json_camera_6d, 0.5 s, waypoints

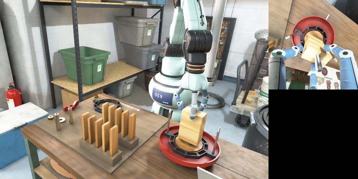R 213 77 737, 1 93 36, 77 22 -60, 65, tips 0 -40 146, 35 21 147, -35 20 147. Base. Camera 549, 4 -92 -39
{"arm": {"position": [0.213, 0.077, 0.737], "rotation": [0.638, -0.285, 0.715, 0.770, 0.221, -0.599], "gripper": 0.065, "thumb": [0.000, -0.040, 0.146], "index": [0.035, 0.021, 0.147], "middle": [-0.035, 0.020, 0.147]}, "base": [0.000, 0.000, 0.000]}

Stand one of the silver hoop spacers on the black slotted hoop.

{"arm": {"position": [0.180, 0.001, 0.718], "rotation": [0.638, -0.282, 0.716, 0.770, 0.221, -0.599], "gripper": 0.014, "thumb": [0.000, -0.019, 0.144], "index": [0.013, 0.008, 0.142], "middle": [-0.014, 0.007, 0.142]}, "base": [0.000, 0.000, 0.000]}
